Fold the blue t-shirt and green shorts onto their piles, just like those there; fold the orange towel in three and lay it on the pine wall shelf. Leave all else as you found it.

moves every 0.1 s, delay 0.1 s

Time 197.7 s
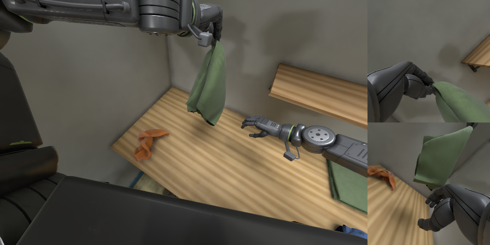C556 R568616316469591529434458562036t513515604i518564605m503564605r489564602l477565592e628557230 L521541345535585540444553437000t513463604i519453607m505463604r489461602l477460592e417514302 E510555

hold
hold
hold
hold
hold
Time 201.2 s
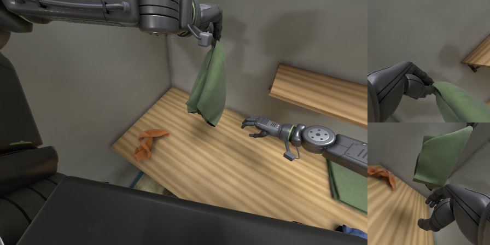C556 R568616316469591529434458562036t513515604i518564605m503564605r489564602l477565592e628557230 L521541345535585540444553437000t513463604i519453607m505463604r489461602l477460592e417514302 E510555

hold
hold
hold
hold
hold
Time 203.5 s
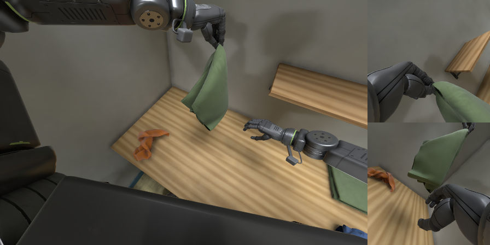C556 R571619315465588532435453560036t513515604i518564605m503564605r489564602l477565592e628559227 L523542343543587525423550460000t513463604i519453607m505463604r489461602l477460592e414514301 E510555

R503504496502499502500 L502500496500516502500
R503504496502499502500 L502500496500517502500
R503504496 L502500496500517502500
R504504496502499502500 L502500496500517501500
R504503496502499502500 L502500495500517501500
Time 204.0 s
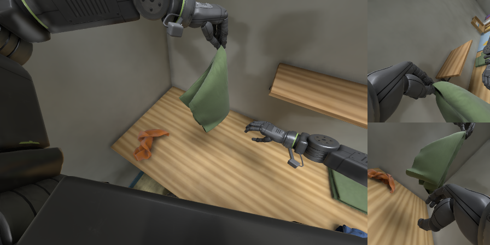C556 R572620313462586534436449557036t513515604i518564605m503564605r489564602l477565592e628561225 L524543342545588515415548478000t513463604i519453607m505463604r489461602l477460592e415524306 E510555

R504504495502499502500 L503500495499517501500
R504504496502500502500 L503500495499517501500
R504504496502500502500 L503500496500517501500e516516512
R504504496502500502500 L503500495500517501500t503474486
R504503495502499502500 L502500496500516501500
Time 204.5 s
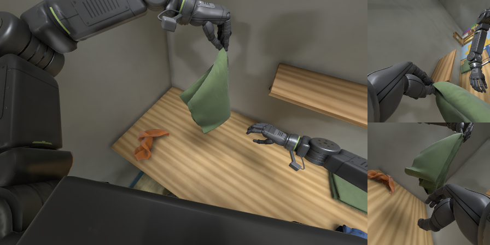C556 R574622312459584536437446555036t513515604i518564605m503564605r489564602l477565592e628565222 L526543340546589503411546499000t513463604i519453607m505463604r489461602l477460592e419533312 E510555

R504503495502499502500 L502500495499516502500
R503503496502499502500 L502500496499515502500
R503503496 L503500496500515502500
R503503496501499502500 L503500497500514501500
R503503496501500502500 L502500497500514501500
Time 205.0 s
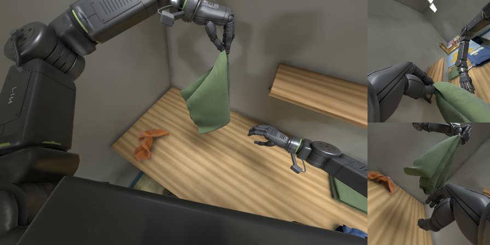C556 R576624311456582537438443553036t513515604i518564605m503564605r489564602l477565592e627569220 L528544338543590492412543519000t513463604i519453607m505463604r489461602l477460592e427538316 E510555

R502503496502499502500 L502500496500513501500
R502503496 L501500496500513502500
R502502496502499501500 L501500496500512501500
R502502497 L501500496500511501500e518499503
R502502497501500501500 L501500496499510501500e518498503
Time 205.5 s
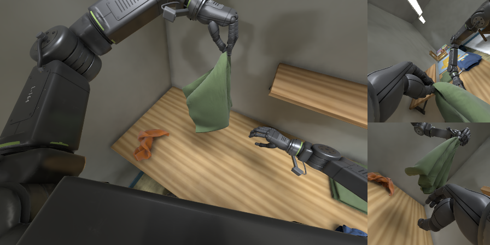C556 R578625310454580538438440551036t513515604i518564605m503564605r489564602l477565592e626572218 L529544337539591484417542536000t513463604i519453607m505463604r489461602l477460592e434539318 E510555

R501501497501500501500e497510496 L501499497500509501500
L500499497500506501500
hold
hold
hold
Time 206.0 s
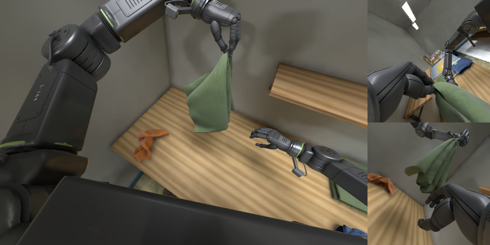C556 R578626310453579539439439551036t513515604i518564605m503564605r489564602l477565592e625574217 L530544336535591480421541545000t513463604i519454607m505463604r489461602l477460592e439539319 E510555

hold
hold
hold
R499499498
hold
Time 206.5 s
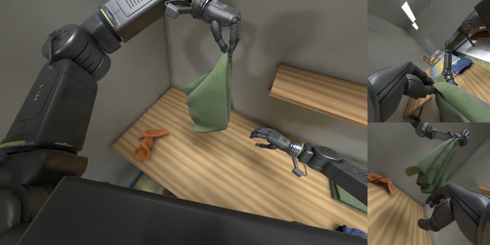C556 R578626310453579539439439551036t513515604i518564605m503564605r489564602l477565592e625574216 L530544336535591480421541545000t513463604i519454607m505463604r489461602l477460592e439539319 E510555

hold
hold
hold
hold
hold
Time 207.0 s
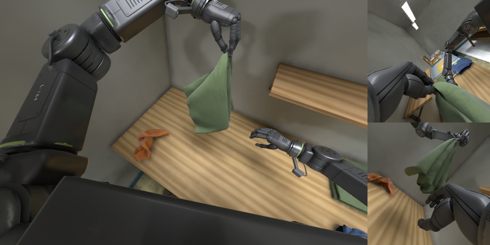C556 R578626309453579539439439551036t513515604i518564605m503564605r489564602l477565592e625574216 L530544336535591480421541545000t513463604i519454607m505463604r489461602l477460592e439539319 E510555

R502499496499501499500 L502504496
R506498493 L506510492500500501500
R509498491498502498500 L510515489501500501500
R511499490497503497500 L511517488501500501500
R511499489497503497500 L512518487501500501500
R511499488497503497500 L512520487501500502500e504506501
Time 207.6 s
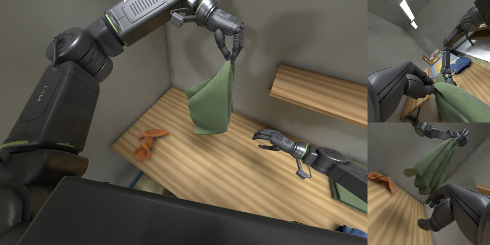C556 R581626307455581538439441553036t513515604i518564605m503564605r489564602l477565592e626571215 L533549334534592480420539545000t513463604i519454607m505463604r489461602l477460592e440541319 E510555

R512498488496503497500 L512522487501500502500e505505501
R512498488496503496500 L512523487501500502500e505507501
R512498488496503496500 L512525488501500502500e506507501
R511498488496503496500 L512525488501500502500
R511498488496504496500 L511527488502500502500
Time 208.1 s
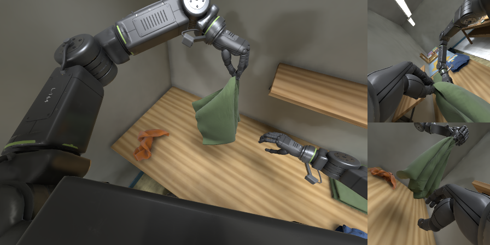C556 R587626303461585536439447559036t513515604i518564605m503564605r489564602l477565592e626566211 L539559329531593482419536546000t513463604i519454607m505463604r489461602l477460592e442544320 E510555

R511498488496504495500 L511528488
R511498489496504495500 L510530489502500502500
R510499489496504495500 L509530490501500502500
R509499490496504495500e496502488 L508532491501500502500
R508499491495504495500e497500489 L507533493502500502500e506511502
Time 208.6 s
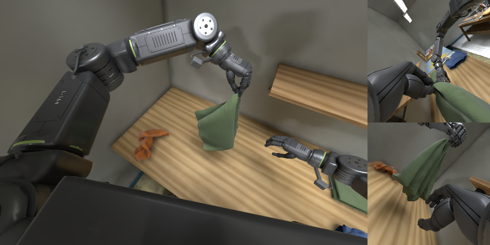C556 R592626299468589533439455565036t513515604i518564605m503564605r489564602l477565592e625565205 L544572325528594483418533547000t513463604i519454607m505463604r489461602l477460592e444548321 E510555

R506498493495505495500e497500491 L506535493502500502500e507511500
R504498494495505495500 L505537494502500503500e508512501
R502499495495505496500 L504539495e507517500
R500499496495505496500 L504540495501500503500e510518500
R498500497495505496500 L504540496502500502500e508518499
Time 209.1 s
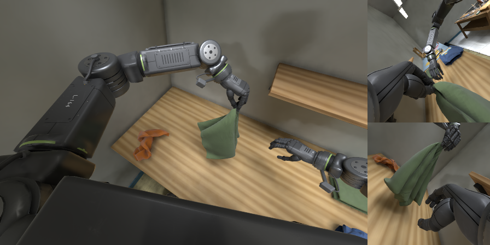C556 R596626296477593528441464572036t513515604i518564605m503564605r489564602l477565592e623565201 L547587323525596485417529547000t513463604i519454607m505463604r489461602l477460592e447554321 E510555

R498501498495505496500e499502497 L503539496502500503500e509516499
R497502497495506496500 L501538497502500502500e508516499
R497503497495506497500 L499536498502500502500
R496505496495506497500 L495533501502500502500
R496506496495506497500 L489531504502500503500
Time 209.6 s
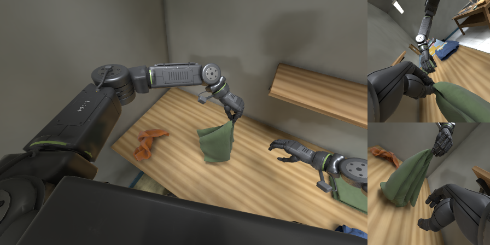C556 R596627295484596522446472579036t513515604i518564605m503564605r489564602l477565592e623564199 L548604322522597487416525548000t513463604i519454607m505463604r489461602l477460592e450561320 E510555

R496507496495506497500 L482530509
R496508496495506497500 L476528512502500503500
R495508496495506497500 L472527515e487511498
R495508496495505497500 L471526516502500503500
R495508496496505497500e501502504 L471525516
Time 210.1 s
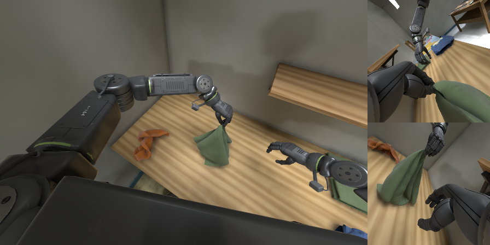C556 R595631294489598516452481586036t513515604i518564605m503564605r489564602l477565592e623564200 L542617326518598490415521549000t513463604i519454607m505463604r489461602l477460592e446567319 E510555

R496509496496505497500e501503503 L472524515501500503500
R496508496496505497500e500505503 L474523514501500502500
R496507496495505497500e501503503 L476523513501500502500
R496507496496505497500e500505504 L477522513502500502500
R495507497496505497500e501504504 L478522512502500503500
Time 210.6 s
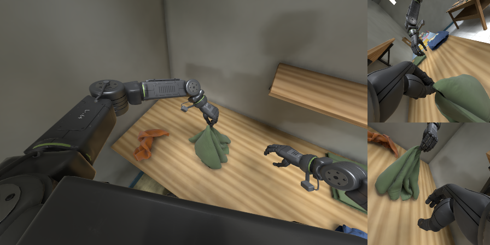C556 R594634292494599510458488590036t513515604i518564605m503564605r489564602l477565592e623565201 L531628333515598491415517549000t513463604i519454607m505463604r489461602l477460592e441572318 E510555

R492506499496505498500e501506507 L479520512
R490506501496504498500e502506511 L479519511501500502500
R487506503497504499500e503505514 L479518510501500502500
R485506504497503499500e505501518 L480517510501500502500
R483506505497503499500e506500520 L481515510501500502500
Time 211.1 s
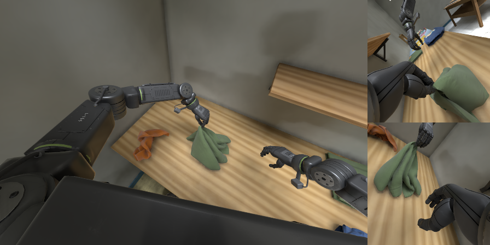C556 R591638292498600505464495593036t513515604i518564605m503564605r489564602l477565592e624568203 L522637338512599493414514549000t513463604i519454607m505463604r489461602l477460592e439575317 E510555

R484505505497503499500e506498523 L482515510501500502500
R485505504497503499500e505500519 L483514509
R486504504498503499500e503503517 L484512508501500501500
R490502502e501504511 L489507505501500501500
Re500503506 L493503502
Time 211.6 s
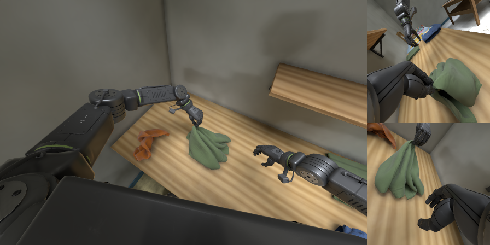C556 R585640294499600500468499595036t513515604i518564605m503564605r489564602l477565592e626568211 L515644342510599494414511549000t513463604i519454607m505463604r489461602l477460592e437578316 E510555

R497499499 L497501500
hold
hold
hold
hold
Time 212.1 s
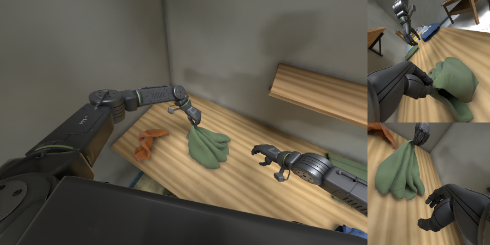C556 R583641295500600500469500595036t513515604i518564605m503564605r489564602l477565592e626569212 L514645343509599494414510549000t513463604i519454607m505463604r489461602l477460592e437578316 E510555

hold
R497505503500499499500
R494511509500497499500
R491517516500495500500
R488521520500494500500
R486524522500493500500
R485526524500493500500
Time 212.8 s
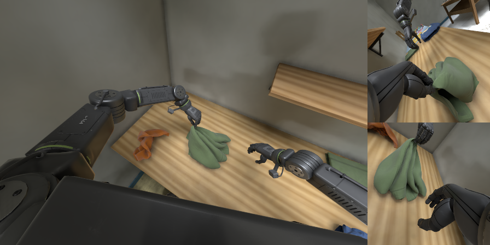C556 R582646299500600500465500594036t513515604i518564605m503564605r489564602l477565592e622581214 L514645343509599494414510549000t513463604i519454607m505463604r489461602l477460592e437578316 E510555

R484527525500493500500
R484527525500493500500
R485526524501493500500
R487524522501494500500
R488521519501494500500
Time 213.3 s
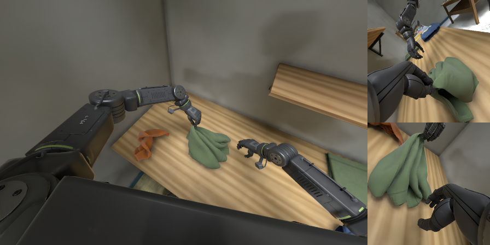C556 R576658310500600499455501589036t513515604i518564605m503564605r489564602l477565592e615597222 L514645343509599494414510549000t513463604i519454607m505463604r489461602l477460592e437578316 E510555

R489518516501495499500
R492511511
hold
R499501501500500500500
hold
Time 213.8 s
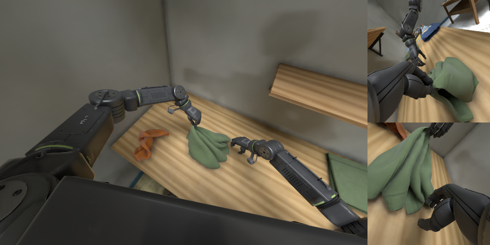C556 R572664316500600500449500586036t513515604i518564605m503564605r489564602l477565592e610603229 L514645343509599494414510549000t513463604i519454607m505463604r489461602l477460592e437578316 E510555

hold
R499499499
R497501501500499500500t500499500i500501500m500501500r500501500l500501500
R494504502500498500500
R492509504500497500500l500501500
